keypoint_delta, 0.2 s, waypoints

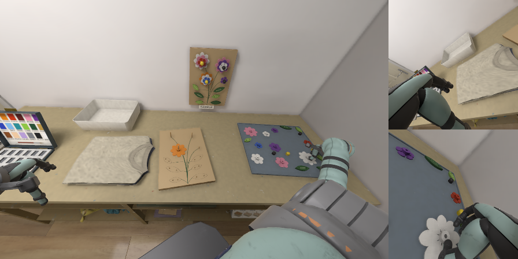R 666 578 406, 0 100 0, 69 0 72, 18, tips 13 18 91, 14 60 92, 5 37 62. L -369 353 142, 0 100 0, 50 0 -87, 81, tips 13 10 103, 18 -89 104, 3 -90 105. Base. Head -30 40. Camera 607, 3 70 71, 100 -5 0

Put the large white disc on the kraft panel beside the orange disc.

R500515500498500497504500504t500500500i500500500m500500500 L500500500 B500500500
